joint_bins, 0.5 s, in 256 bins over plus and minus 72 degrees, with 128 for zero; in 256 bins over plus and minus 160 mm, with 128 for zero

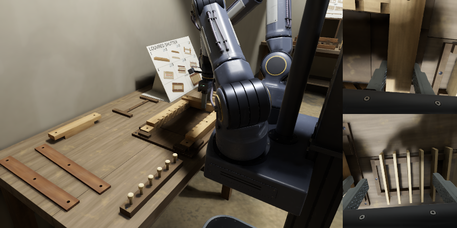R joints 1 15 -26 110 -16 48 -16, 373 -380 964, 0 0 -100, 0 -100 0, 110. L joints -51 69 6 80 -24 50 73, 340 -213 868, 1 0 -100, 1 -100 0, 40. Torso joints 540. Base. Camera -97 773 1338, 48 -76 -44, -84 -55 2

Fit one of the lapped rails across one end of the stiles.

128 128 128 128 128 128 128 255 128 130 127 128 128 126 128 62 128 128 128 128
